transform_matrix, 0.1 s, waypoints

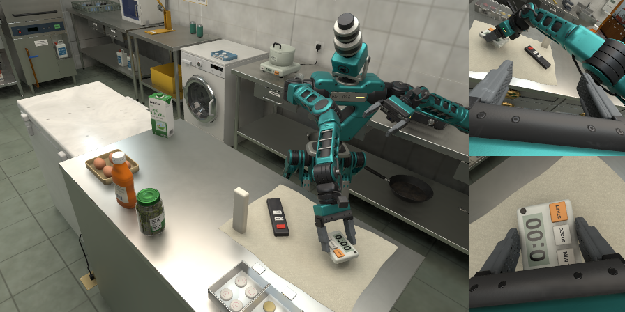R 745 -171 58, 58 21 -79, 34 -94 0, 79. L 393 12 281, 51 -81 -28, -77 -58 27, 94. Camera 1404 -499 789, -83 2 -55, 0 100 3
right matrix: 0.743 0.340 0.576 0.745 0.267 -0.940 0.211 -0.171 0.614 -0.003 -0.789 0.058; gripper: 0.079
left matrix: 0.383 -0.768 0.513 0.393 -0.077 -0.581 -0.811 0.012 0.921 0.271 -0.282 0.281; gripper: 0.094

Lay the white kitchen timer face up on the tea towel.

right matrix: 0.740 0.336 0.583 0.751 0.262 -0.942 0.210 -0.170 0.619 -0.002 -0.785 0.026; gripper: 0.069
left matrix: 0.383 -0.768 0.513 0.393 -0.077 -0.580 -0.811 0.012 0.921 0.271 -0.281 0.281
